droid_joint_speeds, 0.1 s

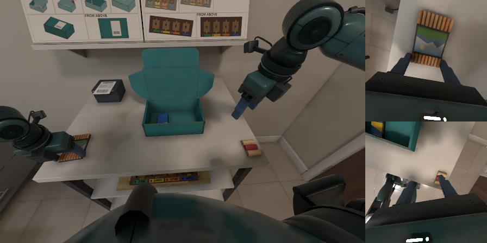R joints 103 73 -78 132 102 -97 39, 347 -264 184, 18 6 -98, 35 -94 1, 62. L joints 86 68 -95 116 75 -74 48, 441 298 18, 22 -1 -98, -5 -100 -1, 74. Torso joints 299. Base. Head -14 45. Camera 108 -20 429, 68 -18 -71, -25 -97 0

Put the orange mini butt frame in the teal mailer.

[0.00, 0.01, 0.00, 0.00, 0.00, 0.00, 0.00, 0.44, 0.20, -0.02, 0.18, 0.09, 0.23, -0.31, 0.03, 0.37, -0.001, 0.000, 0.000, 0.00, 0.00, 0.00]
